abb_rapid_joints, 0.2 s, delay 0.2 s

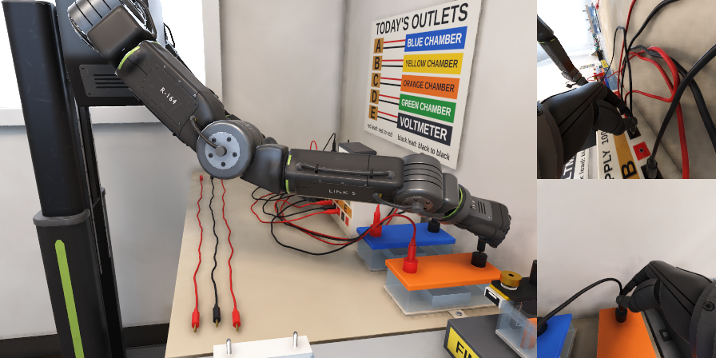R joints 38 21 13 46 48 -41 -2, 694 -401 126, 42 48 -77, 85 -50 16, 0, tips 15 34 104, 13 49 105, 6 37 57, -8 34 51, -17 33 46. L joints 34 36 -74 92 29 -11 -50, 507 34 43, 80 -14 -58, 18 98 1, 0, tips 16 -33 104, 13 -48 105, 5 -37 57, -9 -34 51, -18 -34 46. Torso joints 820. Base. Camera 234 -935 410, 15 94 -30, 99 -15 0
T_ROB_R: MoveAbsJ [38.1,21.2,12.9,46.4,48.5,-40.7,-2.4], vmax, fine, tool0;
T_ROB_R: g_MoveTo 0.0;
T_ROB_R: Set_thumb [15.4,33.9,104.1];
T_ROB_R: Set_index [13.1,49.5,105.4];
T_ROB_R: Set_middle [5.8,36.6,57.1];
T_ROB_R: Set_ring [-7.9,34.0,51.1];
T_ROB_R: Set_little [-17.4,33.2,46.2];
T_ROB_L: MoveAbsJ [33.5,35.9,-73.9,91.6,28.8,-11.2,-50.3], vmax, fine, tool0;
T_ROB_L: g_MoveTo 0.0;
T_ROB_L: Set_thumb [15.7,-32.6,103.7];
T_ROB_L: Set_index [13.3,-48.4,105.3];
T_ROB_L: Set_middle [5.4,-36.5,57.1];
T_ROB_L: Set_ring [-8.6,-34.2,51.2];
T_ROB_L: Set_little [-17.7,-33.9,46.4];
Set_torso [820.4];
Set_base [0.0,0.0,0.0];

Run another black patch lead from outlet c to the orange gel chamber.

T_ROB_R: MoveAbsJ [40.4,20.8,13.3,38.7,52.2,-37.4,-9.1], vmax, fine, tool0;
T_ROB_R: g_MoveTo 0.3;
T_ROB_R: Set_thumb [15.0,49.7,98.0];
T_ROB_R: Set_index [16.1,32.6,98.5];
T_ROB_R: Set_middle [5.8,36.7,53.6];
T_ROB_R: Set_ring [-8.9,35.1,47.8];
T_ROB_R: Set_little [-17.9,34.6,43.0];
T_ROB_L: MoveAbsJ [38.5,34.1,-77.9,86.4,32.2,-8.4,-50.1], vmax, fine, tool0;
T_ROB_L: Set_thumb [14.5,-47.0,98.7];
T_ROB_L: Set_index [16.1,-31.3,98.5];
T_ROB_L: Set_middle [5.5,-37.8,53.1];
T_ROB_L: Set_ring [-8.6,-35.2,48.6];
T_ROB_L: Set_little [-17.8,-34.0,43.7];
Set_base [-0.2,0.0,0.0];
